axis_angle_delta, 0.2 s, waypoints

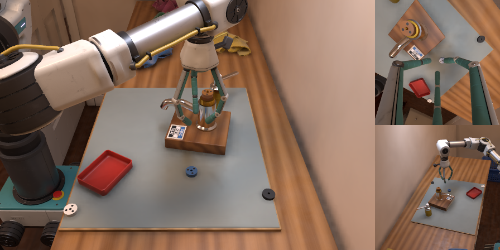R 623 -231 166, 0 0 -100, 15 -99 0, 38, tips 0 -26 199, 22 13 199, -22 13 200. Base. Camera 608 -860 654, -1 77 -63, 100 1 -1

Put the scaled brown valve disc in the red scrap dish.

position: 1.7 5.9 3.9; rotation: -0.96 -0.01 0.28 0.1; gripper: 3.9; thumb: 0.0 -0.1 0.1; index: 0.0 0.0 0.0; middle: 0.0 0.0 0.0
